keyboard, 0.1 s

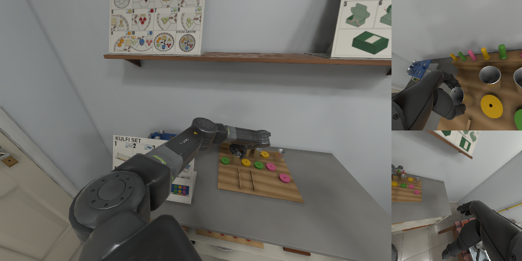R 427 77 -40, -1 100 0, 77 0 64, 96, tips 15 -12 123, 21 106 124, 4 106 125, -13 107 122, -28 104 102. L 251 576 559, 0 100 0, 57 0 -82, 38, tips 15 -19 124, 24 -72 125, 6 -72 125, -10 -41 58, -21 -41 52. Base. Head 50 35. Camera 664, 0 58 81, 100 0 0

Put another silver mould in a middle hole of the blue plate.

L> x15 middle 0 -1 0
